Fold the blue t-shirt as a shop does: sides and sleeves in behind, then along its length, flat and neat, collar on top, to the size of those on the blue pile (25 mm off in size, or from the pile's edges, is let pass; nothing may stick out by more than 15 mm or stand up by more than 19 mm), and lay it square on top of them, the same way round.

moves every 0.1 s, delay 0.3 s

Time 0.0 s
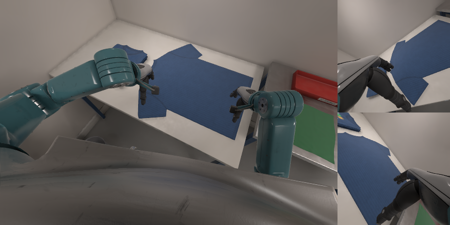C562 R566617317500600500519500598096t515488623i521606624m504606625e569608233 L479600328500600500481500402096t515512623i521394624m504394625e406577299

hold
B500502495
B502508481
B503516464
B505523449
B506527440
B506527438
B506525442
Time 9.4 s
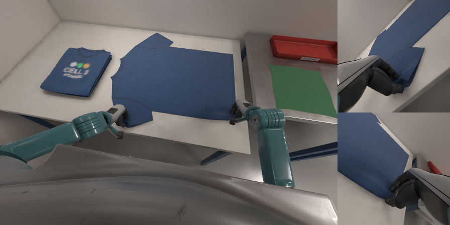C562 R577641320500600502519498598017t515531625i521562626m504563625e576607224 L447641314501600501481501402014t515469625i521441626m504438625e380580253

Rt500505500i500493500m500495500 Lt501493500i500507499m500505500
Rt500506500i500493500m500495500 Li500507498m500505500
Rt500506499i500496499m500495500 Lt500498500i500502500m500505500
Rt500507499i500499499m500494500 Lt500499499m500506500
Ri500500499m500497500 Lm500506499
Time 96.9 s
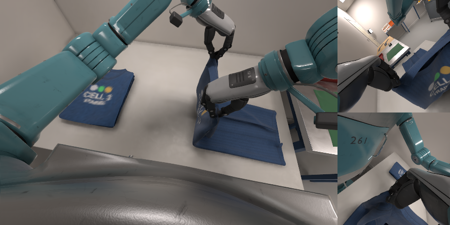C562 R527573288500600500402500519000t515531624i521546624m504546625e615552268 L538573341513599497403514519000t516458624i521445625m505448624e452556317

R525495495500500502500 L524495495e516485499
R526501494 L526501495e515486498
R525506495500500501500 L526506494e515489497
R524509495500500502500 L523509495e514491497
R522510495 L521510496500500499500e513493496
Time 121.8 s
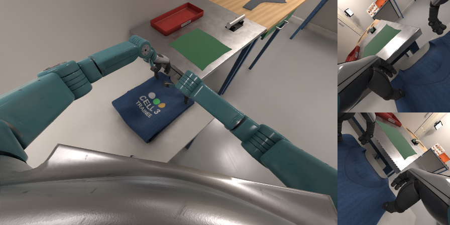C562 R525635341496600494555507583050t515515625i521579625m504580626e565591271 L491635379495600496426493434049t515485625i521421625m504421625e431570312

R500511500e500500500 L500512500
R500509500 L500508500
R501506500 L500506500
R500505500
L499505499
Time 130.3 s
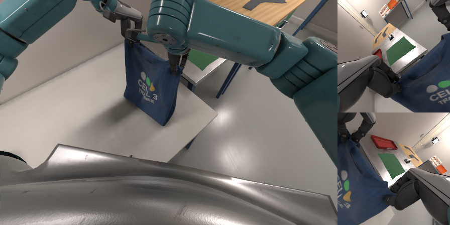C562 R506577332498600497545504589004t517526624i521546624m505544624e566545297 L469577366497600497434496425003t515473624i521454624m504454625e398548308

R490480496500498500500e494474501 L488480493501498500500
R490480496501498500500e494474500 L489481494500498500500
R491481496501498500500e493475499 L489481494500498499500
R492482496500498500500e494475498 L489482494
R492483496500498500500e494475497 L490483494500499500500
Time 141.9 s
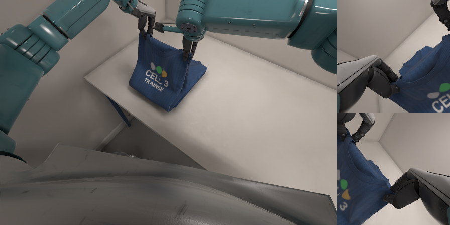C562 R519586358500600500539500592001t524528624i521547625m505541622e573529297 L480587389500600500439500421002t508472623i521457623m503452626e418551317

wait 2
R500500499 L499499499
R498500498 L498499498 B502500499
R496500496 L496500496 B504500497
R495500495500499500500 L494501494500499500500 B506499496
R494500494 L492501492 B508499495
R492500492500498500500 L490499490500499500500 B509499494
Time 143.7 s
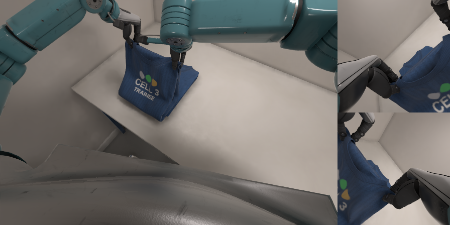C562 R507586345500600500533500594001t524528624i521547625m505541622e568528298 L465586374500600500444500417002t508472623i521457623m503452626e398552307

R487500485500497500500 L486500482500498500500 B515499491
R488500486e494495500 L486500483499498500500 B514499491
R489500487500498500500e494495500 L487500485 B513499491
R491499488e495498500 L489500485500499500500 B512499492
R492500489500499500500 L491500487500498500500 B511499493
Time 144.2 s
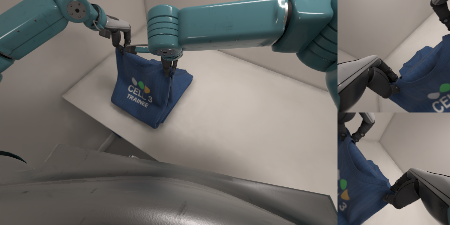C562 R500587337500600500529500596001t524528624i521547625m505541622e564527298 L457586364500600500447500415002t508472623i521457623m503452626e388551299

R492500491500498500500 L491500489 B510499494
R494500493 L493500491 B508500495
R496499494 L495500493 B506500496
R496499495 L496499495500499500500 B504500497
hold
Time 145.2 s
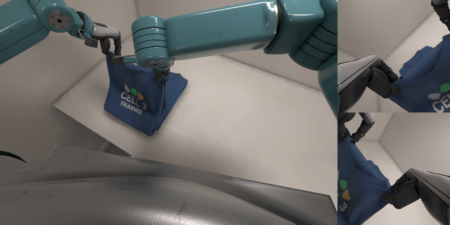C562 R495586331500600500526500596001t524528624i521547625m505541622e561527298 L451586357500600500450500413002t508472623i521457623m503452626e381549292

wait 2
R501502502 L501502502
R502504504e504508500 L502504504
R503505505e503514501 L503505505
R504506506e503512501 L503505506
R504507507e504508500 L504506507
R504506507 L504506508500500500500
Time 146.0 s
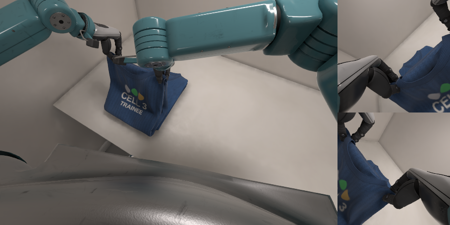C562 R496588332500600500526500596001t524528624i521547625m505541622e562530299 L452588358500600500450500413002t508472623i521457623m503452626e382550293

R504507507499499500500 L504508508
R505509508 L505509508
R506510510 L505509509
R505510510 L505510509499500500500
R505509509 L505510509
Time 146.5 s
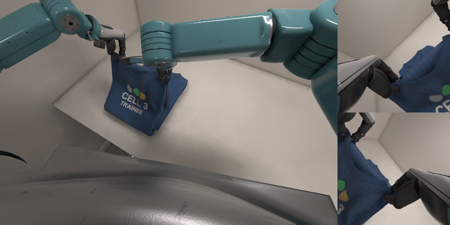C562 R498591336500600499526501597001t524528624i521547625m505541622e563533299 L454591361500600500450500413002t508472623i521457623m503452626e386552296

R505510510 L505510510
R506511510 L505511511500500501500
R506511510499500500500 L506511511
R506511511 L506511511
R506512511 L506512511
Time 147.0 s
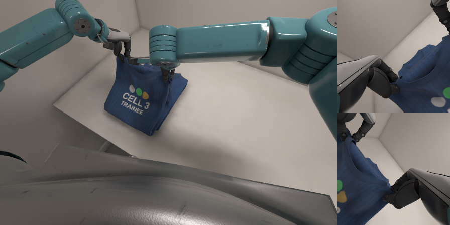C562 R500596341500600499526501597001t524528624i521547625m505541622e564536298 L457596366500600499450499413002t508472623i521457623m503452626e389555299

R506513511500500501500 L506513511
R507513511 L506512511500500500500
R507513511 L506512511
R506513511 L506513511
R506513511500500500500 L506514510500500500500
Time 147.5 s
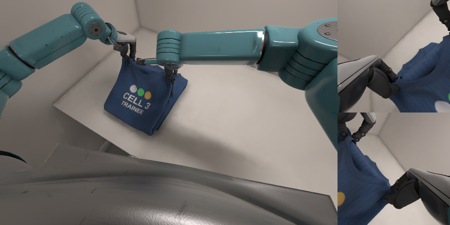C562 R503602346500600498526502597001t524528624i521547625m505541622e565540298 L460603372499600498450498414002t508472623i521457623m503452626e395558302

R506513510 L506514510
R506513510499500500500e500504499 L506513511
R506513511e497504500 L506513511500500500500
R506513511e498506499 L505513511
R506513510e498507499 L506512510500500501500
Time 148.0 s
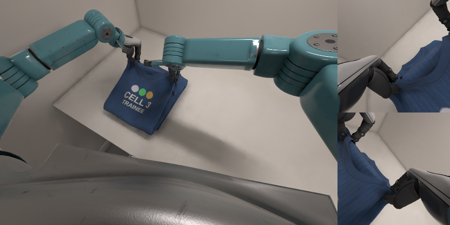C562 R507610352499600497526503597001t524528624i521547625m505541622e565544297 L464610378499600498450497414002t508472623i521457623m503452626e402562306

R506513509 L506512510
R505512510500500501500 L505512510500500500500
R505512510 L505512510
R505512509 L505512509500500500500
R505511509500500500500 L505511509
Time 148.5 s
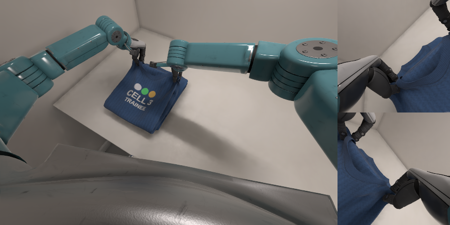C562 R510617358499600496526504596001t524528624i521547625m505541622e564548297 L467617383498600497450496414002t508472623i521457623m503452626e410564309

R506510509 L505511508
R505510508e497511498 L505510508500500501500
R504510507500500500500e497513497 L504510508
R503510506e496512497 L503509507
R503509506e496510497 L503509506
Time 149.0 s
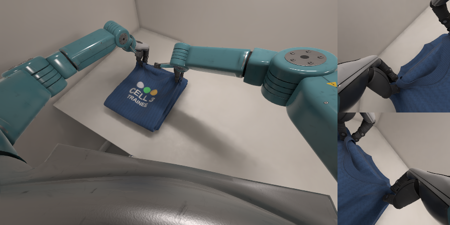C562 R513623363499600496526504596001t524528624i521547625m505541622e562552296 L470623388498600496450496414002t508472623i521457623m503452626e417566311

R504508506500500500500e496509497 L503508506500500500500
R504507505e496509498 L504507505
R503507505e496508498 L503507504
R502506504e496507498 L502506504
R501504502
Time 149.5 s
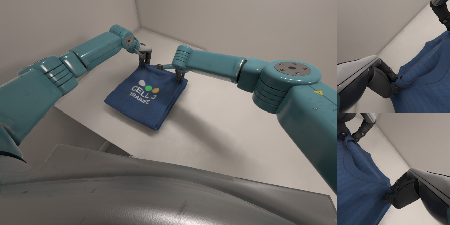C562 R515628366499600495526505596001t524528624i521547625m505541622e560557295 L471628391497600496450495414002t508472623i521457623m503452626e423566312

R501501501500500500500 L500502501
hold
hold
Rt496536485i496477487 L500502501t510463486i497519489m502513492
R501500502t494525492i498490495m499506501e500504499 L501501501t509474492i499505496m501502496
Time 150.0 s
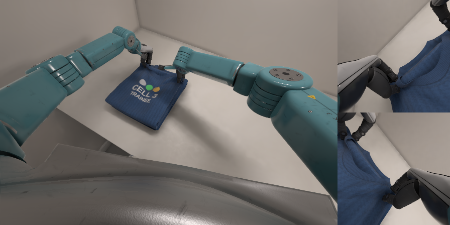C562 R516630367499600495526505596001t524528624i521547625m505541622e558560294 L472629393497600496450495414002t508472623i521457623m503452626e426566313

Rt492501499i500517502m499523504e500506498 L501501502500500499500t507499500i501479504m500477502
R501501502501500500500t491481501i501533501m499540504 L501501502t506519501i501460503m500469500
R501500502t492475501i502531500m500535502 L501500502t506525501i500462501m501468499
R501499502t495475500i501526498m500520499 L501499501501500500500t503525500i499474498m501481498
Rt497484498i500511499m500510499 L501499501t502517498i499491498
R500499501501500499500t499494498i500504499m500504499 L501500501501500499500t501510498i500499499
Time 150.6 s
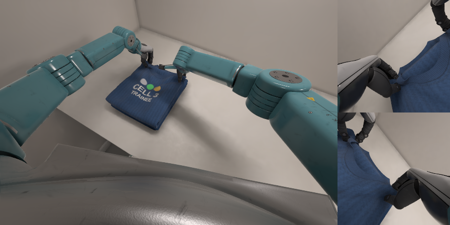C562 R516630368499600496526504596034t517521625i521570627m504570627e559561293 L473629393498600496450495414035t514478624i522429627m504428627e427566313

R501499502t501502500i500499500 L501500502
R501499502501500500500t501506501i500499500 L501500501t500501500
Rt501505501 L501499501501500500500t500499501
R501500501501500500500 L501499502t499496501
R501500502 Lt499493501
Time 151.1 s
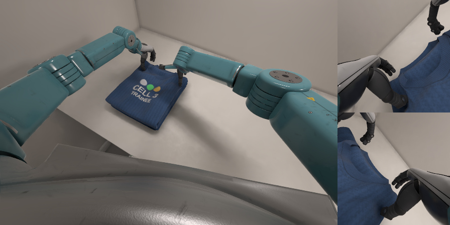C562 R517629369500600497526503596068t514503623i521586625m504585625e558561293 L473629394499600497450497414070t516500623i521414625m504415625e427566313

R501500502 L501499502501500499500
R501499501501500500500
R501499501 L501500501t500498500
L502500501
R501500502 L502499502t500499500
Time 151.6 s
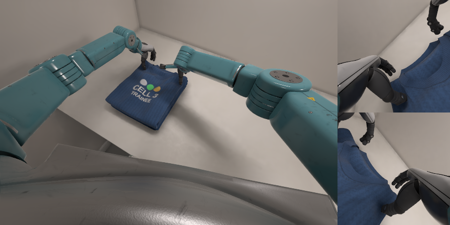C562 R517629370499600498526502596063t515508624i521586625m504585625e559561293 L474629395499600499450499414064t515494624i521414625m504414625e427566313

R501499502501500499500 L501499502501500500500
R501499502
L500500501
hold
hold
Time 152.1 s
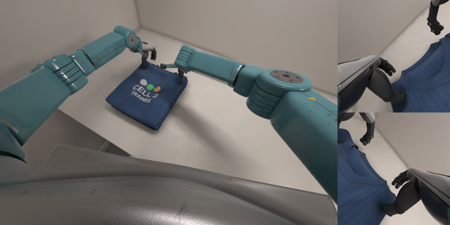C562 R518628370500600500526500596063t515508624i521586625m504585625e559561294 L474628396499600500450499414063t515493624i521414625m504414625e428566313

hold
R500495500500499500500 L500496500
R500490500 L500491500
R500486500500499500500 L500486500500501499500
R500485499 L500484499
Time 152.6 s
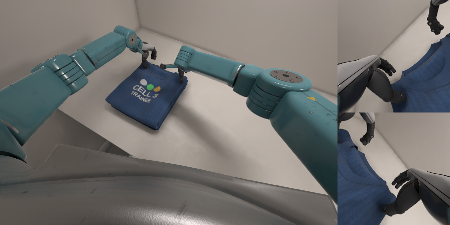C562 R518628371500600500526500597063t515508624i521586625m504585625e559560294 L474628396499600500450500414063t515493624i521414625m504414625e428566313

R500484500500499500500 L500483500500502500500
R500484500500498500500 L499483500
R500485500 L500484500500502500500
R501485499500498500500 L500486499
R500486498500498500500 L498487499500502500500
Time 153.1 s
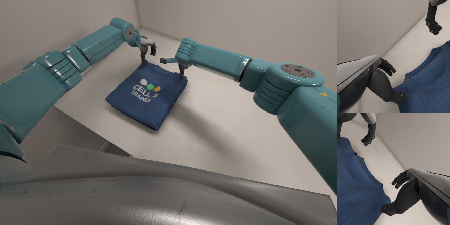C562 R518621371500600500524500597063t515508624i521586625m504585625e562558294 L474621396500600500448500415063t515492624i521414625m504414625e426564314

R499487496500498500500 L496487498500502500500e490492501
R499487493499498500500 L494487496500502500500e488492500
R499486490499498500500 L492486494500502500500
R499487487500498500500 L490487492500502500500
R499488485500498500500 L488488490500502500500
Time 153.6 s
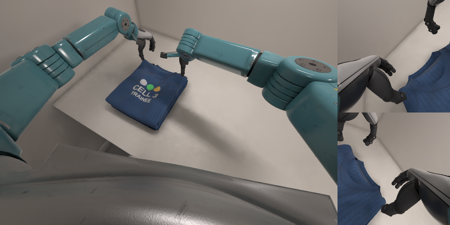C562 R518612369500600500520500598063t515508624i521586625m504585625e567554295 L473612395500600500445500417063t515492624i521414625m504414625e421560314

R498488482500498500500 L486488489499502500500
R498488480500498500500 L483488488499502500500
R498490478500498500500e514494498 L481489486500503500500
R498491476499498500500 L480491485
R498492474499498500500 L479492484500502500500
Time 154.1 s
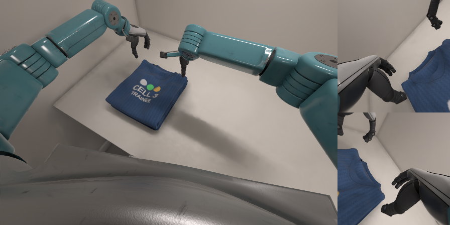C562 R517606360500600501516499599063t515508624i521586625m504585625e574552294 L466606390500600500442500419063t515492624i521414625m504414625e410558311

R497493473499498500500 L479493484499502500500
R497494472499498500500 L478494484499502500500
R497495472499498500500 L478495484500502500500
R497496473500498500500e508498498 L478496483500502500500
R498497474 L479497484
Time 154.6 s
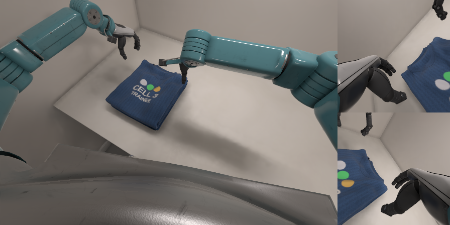C562 R515601346500600500513500599063t515508624i521586625m504585625e580551293 L455601382500600500439500421063t515492624i521414625m504414625e397557305

R498498476499499500500 L480498486499501499500
R498500477499498500500 L482499487499502499500
R498500480 L484499488
R498500484 L487500490
R499500491 L492500494
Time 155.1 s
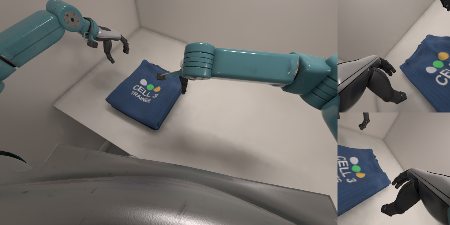C562 R514600333500600500510500600063t515508624i521586625m504585625e584551292 L444600374500600500436500423063t515492624i521414625m504414625e387554296

hold
R500500500
hold
Rt500502500i500497500m500497500 L500500501t500496500i500504500m500503500
R500500504t500505500i500495500m500495500 L503500503t500494500i500506500m500505500
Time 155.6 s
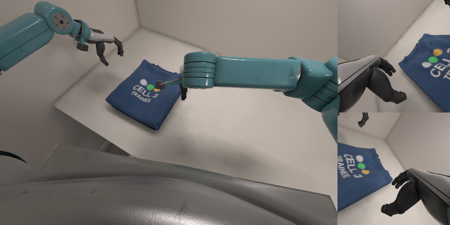C562 R513600328500600500509500600063t515508624i521586625m504585625e584552291 L440600371500600500436500423063t515492624i521414625m504414625e383553293

R500500509i500495500m500495500 L507501504t500494500i500506500
R499501512501501500500t500505500i500495500m500495500 L510502506501500500500t500495500i500505500m500505500
R499501513t500504500i500495500m500495500 L511502507t500496500i500505500m500505500
R499502514501501500500t500504500i500495500m500495500e495496503 L512502508t500496500i500504500m500505500
R499502516501501500500t500504500i500495500m500495500 L512502509501499499500t499496500i500505500m500505500
R499503517501501500500t500504500i500495500m500495500 L513503509t499496500i500504500m500505500
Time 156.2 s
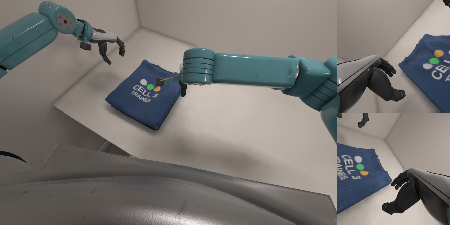C562 R513600331500600501510499600053t515512624i521580625m504580625e583551292 L442600372500600500436501423051t516486624i521421625m504420625e385554295

R499504518501501500500t500504500i500495500m500495500 L513504509501499499500t500496500i500504500m500505500
R499505518502502499500t500504500i500495500m500495500 L515505509t500496500i500504500m500505500
R499506518t500504500i500495500m500495500 L515506510502499499500t500496500i500504500m500505500
R499507518502502500500t500504500i500495500m500495500 L515507510t500496500i500504500m500505500
R500507518t500505500i500495500m500495500 L514508510501499499500t500496500i500504500m500505500
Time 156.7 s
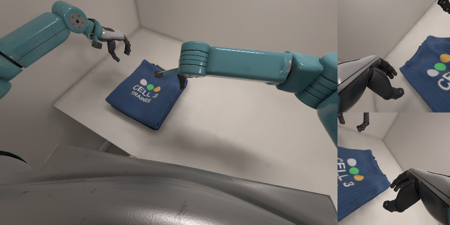C562 R513601340500600502512498599039t515518624i521572625m504572625e581551293 L449602377502600502437502423038t515481624i521427625m505428625e391557300

R499508518502502500500t500505500i500495500m500495500 L514508510501499499500t500496500i500504500m500505500
R500509518502502500500t500505500i500495500m500495500 L514509510502499499500t500496500i500504500m500505500
R500510517502502500500t500505500i500495500m500495500 L513510509t500496500i500504500m500505500
R500511516502502500500t500505500i500495500m500495500 L513511508501499499500t500496500i500504500m500505500
R500512515t500505500i500495500m500495500 L512511509502499499500t500496500i500504500m500505500
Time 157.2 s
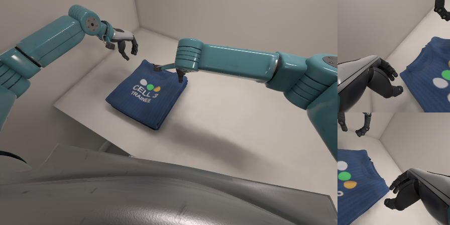C562 R513606351501600505516495599024t515525624i521564625m504564625e575553294 L458606383504600504438505422024t515475624i521434625m505436625e399560304

R500512515502501500500t500505500i500496500m500496500e491502501 L511512509t500496500i500504500m500504500e511503505
R501511514502502500500t500505500 L510512508501499499500t500496500i500504500
R501511513502502500500t500505500 L510512508501498499500t500496500i500504500
R501512511502502500500t500502499i500498499 L509512507502499499500t500496500i500503500
R501513511502502500500t500508497i500494498m500497499 L508512507502499499500t500496500
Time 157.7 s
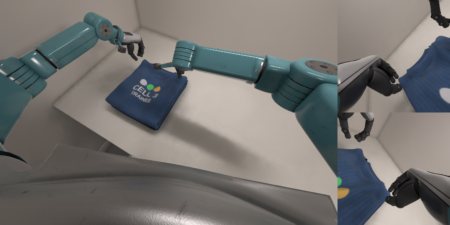C562 R513612359502600508519492598009t516532625i521557626m504557625e570555294 L464612387505600506439508421012t515469624i521440625m505443626e406563307

R501512510502502500500t500502500i500499500m500499500 L507512506t500497499i500502499m500502499
R502512509t500507499i500497499m500498499 L507513506501499499500t501490497i500506498m500504498
R502514508501501499500t501510497i499494498m500497499 L506514505t500499500i501500500m500501500
R501515507502502499500t499498501i500503501m500502500 L505514505501499500500t500494498i500503499m500501499
R501514504 L503513503501499500500t501489496i499506498m500503499
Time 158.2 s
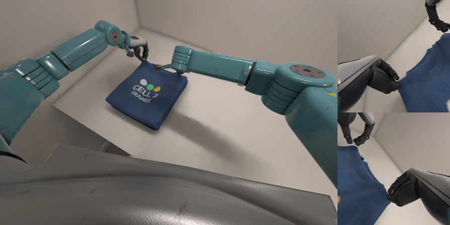C562 R514618365502599510522489597000t516539623i521553625m504554625e566558294 L469618391506599508441511420003t516463624i521445625m505445625e412566309

R501513502501501500500m500503501 L501513501502499499500t501487495i499508497m500504498
R501512501501501500500 L500512500t501493498i500505499m500502500
R500511500501501500500 L500511500t500506503i500497502m499496502
R499510500501501500500 L500509500i500497501
R500508500501501500500 L500508500
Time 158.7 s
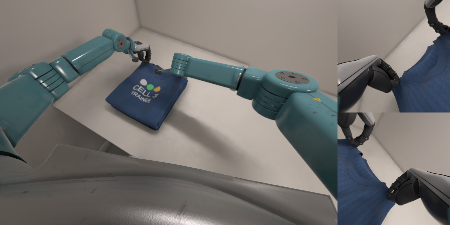C562 R514625368504599512524487596003t515538624i521556625m504556625e562562293 L471626393508599511443513419000t515456622i521447624m505448623e416569308

R500505500 L500505500
Rt501500500 Lt500502500
hold
hold
hold
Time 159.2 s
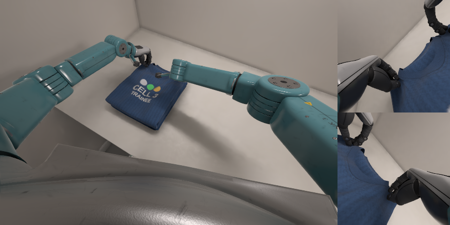C562 R514629368504599513526486596003t515538624i521556626m504556625e560564292 L471629393508599511443513419001t515461624i521444625m504445625e417570308

Lt499503500
hold
L499501500t499503501
Rt500499500
Lt500502501
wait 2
L500501501
R501501501
L500501502
R502501501 L500502503
R503501502 L501502503
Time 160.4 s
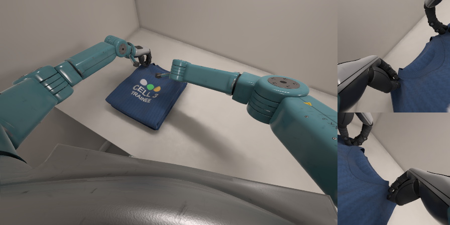C562 R514629368504599513526486596003t515538624i521556626m504556625e560564292 L471629393508599511443513419003t515462624i521444625m504445625e417570308

R503501503 L501501504t499502501
R503501503 L500501504
R503501503 L500501505
R504501503 L500502505501500500500t499499500
R504501503 L501502505
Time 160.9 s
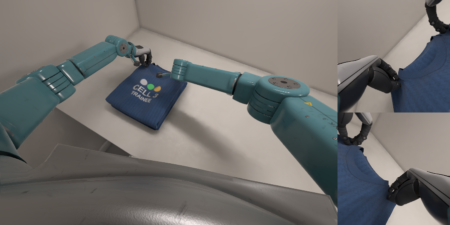C562 R515630369504599513526486596004t516537624i521556626m504556625e560564292 L471629394508599511443513419005t516464625i521444625m504445625e419570309

R504501504 L501502505t499498499
R504501504 L501502505t499497499
R503501503 L500502504t499497499
R503501503t499501500 L500501504t499497499
R503501503 L501501504
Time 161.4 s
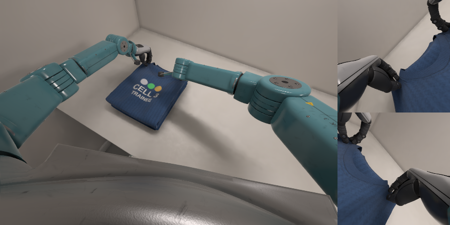C562 R517630370504599513526486596004t516537624i521556626m504556625e561564292 L471630397508599511443514419005t515464625i521444625m504444625e422570310

R503501502t498501500 L501501504
R502501502t498502500 L501501504
R502501502
L501500502
hold
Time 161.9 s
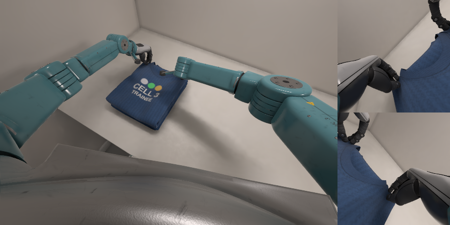C562 R519629371504599513526486596004t515537625i521556626m504556625e561564292 L471630398508599511443514419002t515462624i521444625m504444625e424569311

hold
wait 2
R501501501 L500501501
R501501502t500499500 L501501502t500501500
R501501503 L501501503
R501501503 L501501503
